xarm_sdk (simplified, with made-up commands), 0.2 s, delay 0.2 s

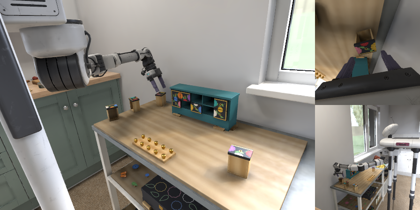R 830 269 127, 11 -40 -91, 96 28 0, 76. Base. Camera 99 -490 427, 63 69 -36, 71 -70 -8
arm.set_servo_cartesian([830.3, 269.4, 127.4, -179.9, 24.6, 106.1])
arm.set_gripper_position(585)
base.move(0.0, 0.0, 0.0)

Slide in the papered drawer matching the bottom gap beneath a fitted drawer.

arm.set_servo_cartesian([830.1, 270.4, 96.3, -180.2, 25.0, 106.5])
base.move(-0.1, 0.0, 0.0)
